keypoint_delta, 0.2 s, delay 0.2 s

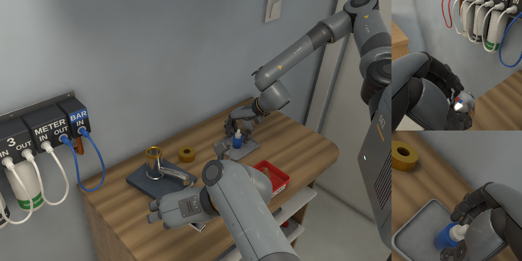R 161 747 943, 0 100 -1, -78 1 63, 42, tips 17 17 123, 26 76 125, 6 76 124, -15 76 121. L -44 606 507, -22 81 54, 92 -1 38, 32, tips 17 -22 123, 26 -72 125, 6 -69 124, -14 -43 57. Base. Camera 796, 1 61 79, 100 -2 0

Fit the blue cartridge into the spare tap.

R500499500494500505507500495t500504500i500495500m500496500r500495500 L500500500487499494514499505t507456481i498527490m500522489r500500500 B500500500
